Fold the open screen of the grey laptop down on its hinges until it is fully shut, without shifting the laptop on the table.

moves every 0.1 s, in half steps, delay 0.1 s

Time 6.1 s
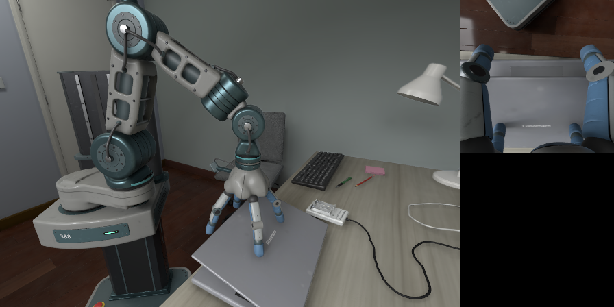C518 R508586369496600502597504523160t500406658i593500657m500595656r405500657e455475376

R496526500510500512500
R496522500r506500502
R496522500m500494503
R498520500m500493503
R498520500r506500502
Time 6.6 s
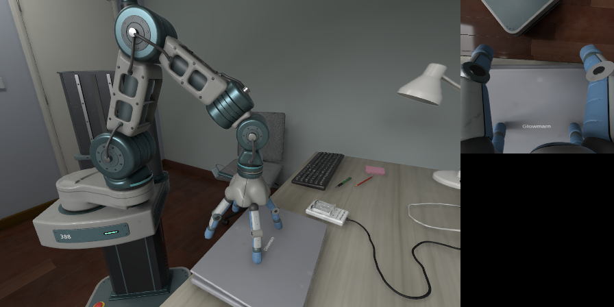C518 R507590370492600505597506523160t500406658i593500657m500595657r406500657e460477375

R498522498
R498520498
R498516498m500493502
hold
Rm500492503r506500503
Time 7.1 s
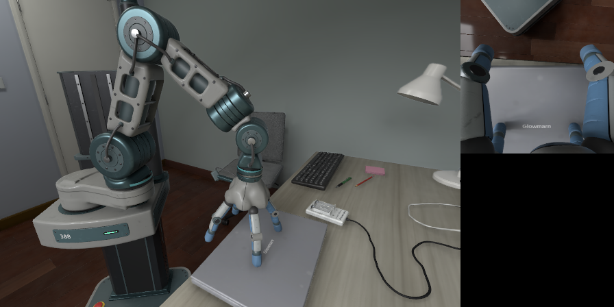C518 R507592370493600505597506523160t500406658i593500657m500595657r406500657e461477374

Rm500492503
R500510498
R500498498
R498480498m500491503r507500503
R498448500r506500502
R500420500m500501500r500500499
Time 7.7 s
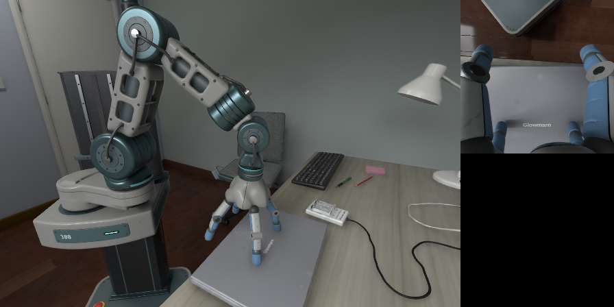C518 R507592370492600505597507523160t500406658i593500657m500592658r408500658e460477374

R500408500m500506498r496500498
R500410500r495500498
R500430500
R500454498m500502499
R500478498
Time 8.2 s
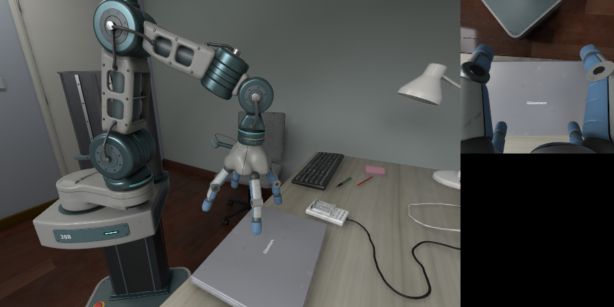C518 R507569370490599506597508523160t500406658i593500657m500592658r408500658e449473376

Rm500501500
Rr499500500
hold
hold
hold
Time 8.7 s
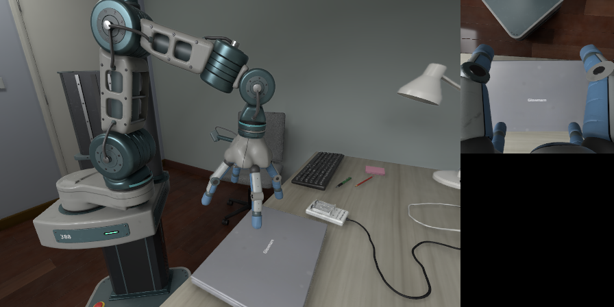C518 R507566370490599507597509523160t500406658i593500657m500594657r406500658e448473376

hold
hold
hold
hold
